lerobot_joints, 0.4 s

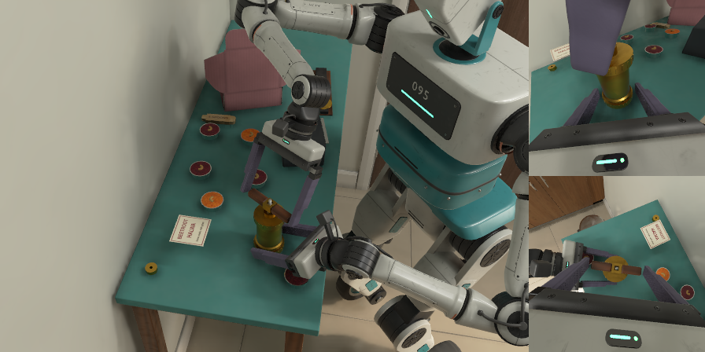R joints 102 29 -96 116 -104 77 72, 468 -41 148, 41 14 -90, 31 -95 0, 128. L joints 29 33 -51 108 -115 42 -24, 466 -38 19, 32 -81 -50, -93 -37 0, 84. Torso joints 319. Base. Camera 859 625 1025, -34 -61 -72, -88 48 1
{"right_j1.pos": 102.4, "right_j2.pos": 28.9, "right_j3.pos": -95.7, "right_j4.pos": 116.5, "right_j5.pos": -104.4, "right_j6.pos": 76.8, "right_j7.pos": 72.3, "right_grip.pos": 100, "left_j1.pos": 29.3, "left_j2.pos": 33.4, "left_j3.pos": -50.9, "left_j4.pos": 107.5, "left_j5.pos": -115.4, "left_j6.pos": 42.0, "left_j7.pos": -24.0, "left_grip.pos": 66, "t1.pos": 318.5, "forward.pos": 0.0, "left.pos": 0.0, "turn_left.pos": 0.0}

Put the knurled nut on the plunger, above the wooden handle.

{"right_j1.pos": 105.8, "right_j2.pos": 29.9, "right_j3.pos": -92.1, "right_j4.pos": 115.8, "right_j5.pos": -99.0, "right_j6.pos": 79.8, "right_j7.pos": 69.8, "right_grip.pos": 100, "left_j1.pos": 28.2, "left_j2.pos": 40.8, "left_j3.pos": -47.7, "left_j4.pos": 114.4, "left_j5.pos": -110.9, "left_j6.pos": 43.0, "left_j7.pos": -23.6, "left_grip.pos": 66, "t1.pos": 318.6, "forward.pos": -0.2, "left.pos": 0.0, "turn_left.pos": 0.0}
